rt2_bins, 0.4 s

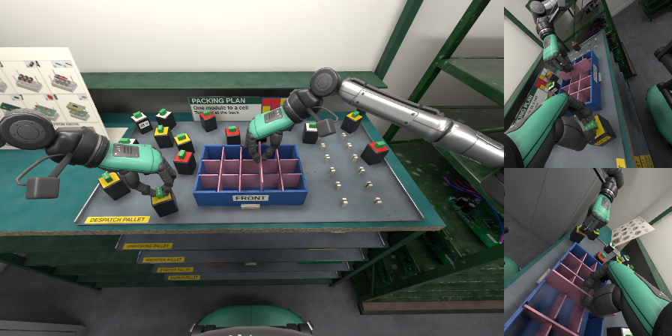R 474 -28 109, 4 8 -100, -2 100 8, 0, tips 15 39 124, 23 53 125, 6 53 125, -10 43 58, -22 41 53. L 375 208 102, 0 1 -100, -40 92 1, 9, tips 15 -35 124, 23 -59 125, 6 -59 125, -10 -43 56, -22 -42 51. Base. Head -1 43. Camera 125 -1 461, 66 -1 -75, -1 -100 0

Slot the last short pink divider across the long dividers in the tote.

0 129 129 114 128 128 128 255 128 128 128 128 128 128 128 128 128 128 128 128 128 128 128 128 128 128 128 128 128 255 128 128 128 128 128 128 128 128 128 128 128 128 128 128 128 128 128 128 128 128
